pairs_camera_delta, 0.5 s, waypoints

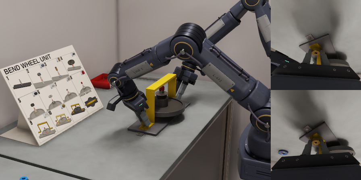R 178 25 1834, -40 91 7, 49 28 -82, 29. L 34 116 1575, 41 76 51, -50 -29 82, 29. Base. Camera 1527, -1 -94 -33

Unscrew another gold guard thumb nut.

R: position x=-4 y=+0 z=+1 rotation rx=-0.4 ry=-64.5 rz=-22.1 grip=-9 | L: position x=+4 y=+0 z=-1 rotation rx=-0.5 ry=-64.2 rz=-22.9 grip=-9 | base forward=+0 left=+0 turn_left=+0.0
